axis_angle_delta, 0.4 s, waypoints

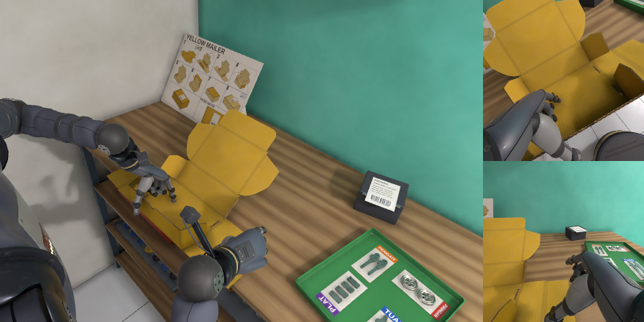R 456 -83 914, 33 56 -76, 94 -30 19, 72, tips 15 -12 123, 15 105 124, 6 44 75, -10 41 67, -22 39 59. L 383 186 849, -24 -25 -94, -96 -8 26, 69, tips 16 8 122, 15 -108 123, 6 -44 74, -10 -40 66, -21 -39 60. Base. Camera 133 -424 1501, 53 59 -61, 77 -64 6

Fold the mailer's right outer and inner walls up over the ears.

right position: -0.1 -3.2 -1.5; rotation: -0.11 -0.87 -0.48 14.9; gripper: 7.1; thumb: 0.1 0.0 0.1; index: 0.1 0.0 0.0; middle: 0.0 0.0 0.0; ring: 0.0 0.0 0.0; little: 0.0 0.0 0.0
left position: -0.6 0.1 -1.0; rotation: -0.09 1.00 0.01 4.3; gripper: 5.4; thumb: -0.1 -0.1 0.1; index: -0.1 1.7 0.4; middle: 0.0 0.0 0.0; ring: 0.0 0.0 -0.1; little: 0.0 0.0 -0.1
base: 0.0 0.0 0.0
